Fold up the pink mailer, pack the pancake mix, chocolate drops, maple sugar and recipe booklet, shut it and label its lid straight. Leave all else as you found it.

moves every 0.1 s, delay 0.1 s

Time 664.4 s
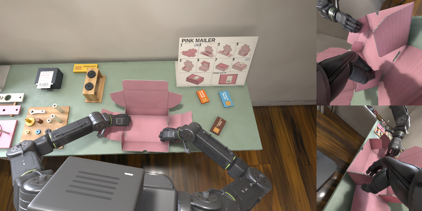C567 R514742303500600500401500515029t512518605i518560605m503560606r489561602l477563592e588685249 L457746330505590543400501509000t513469604i516459605m503459604r490460602l476460591e375683274

Rt500505500i500495500m500494500r500494500l500496500
Rt500504500i500495500m500494500r500494500l500495500
Rt500504500i500495500m500494500r500494500l500495500
Rt500505500i500495500m500494500r500494500l500494500 Lt504480492r500502499
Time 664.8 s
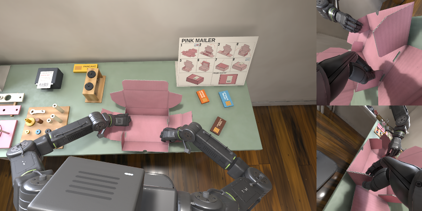C567 R514742303500600500401500515015t513525605i518554605m503553606r489554602l476558592e588685249 L457746330505590543400501509000t513469604i516459605m503459604r490460602l476460591e375683274

Rt500505500i500494500m500494500r500494500l500494500
Rt500505500i500494500m500494500r500494500l500494500
Rt500505500i500494500m500494500r500494500l501494500
Rt500502499m500499499r500499499l501493500
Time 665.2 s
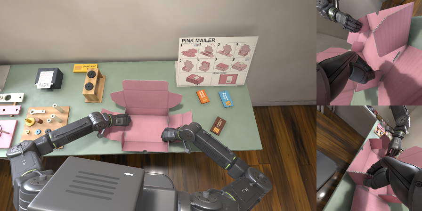C567 R514742303500600500401500515003t513530605i518546606m503545606r489546603l476550592e588685249 L457746330505590543400501509000t513469604i516459605m503459604r490460602l476460591e375683274

Rt502516494i499493497m500497498r501497499l500493500
Rt504530484i499487492m501493495r501495498
Rt506538476i498483489m501489494r501494497
R499500501t506536477r501493497
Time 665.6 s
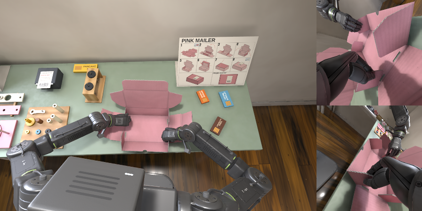C567 R514742303500600500401500515000t513532604i518542605m503544605r490546603l476543592e588685249 L457746330505590543400501509000t512469604i516459605m503459604r490460602l476460591e375683274

R500502511500497500500t505535478i496483491m500488494l501499499 L497503498502496500500t504480492l501500500
R500504523500493500500 L496505495505492500500
R500506527m500488493 L495506494509492499500
R499509522500497500500i498483490 L496506494512496499500
